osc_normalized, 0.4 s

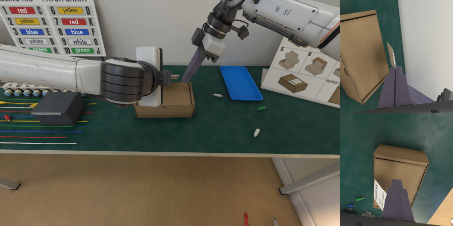R 577 -83 935, 5 37 -93, -100 3 -4, 0. L 552 -15 968, 81 -29 -51, 53 -2 85, 0. Base. Head -3 49. Camera 148 -4 1241, 66 -3 -75, -5 -100 0

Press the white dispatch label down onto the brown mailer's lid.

[0.005, -0.007, 0.002, 0.000, 0.000, 0.000, 0.99, 0.008, -0.008, -0.133, 0.002, 0.045, 0.001, 1.00, 0.000, 0.000, 0.000, 0.000, 0.000]
